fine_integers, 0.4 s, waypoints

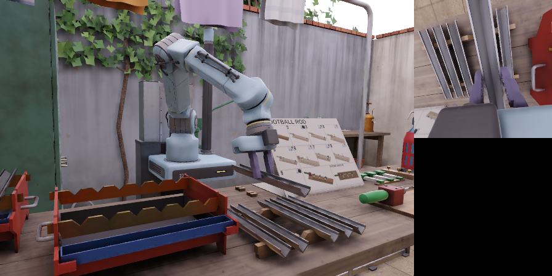R 698 -43 148, 37 0 -93, 0 -100 0, 28. Camera 1198 -473 295, -88 46 -10, 46 89 2
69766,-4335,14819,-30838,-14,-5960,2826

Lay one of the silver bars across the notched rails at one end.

67738,-18719,17099,-30875,-139,-5604,0
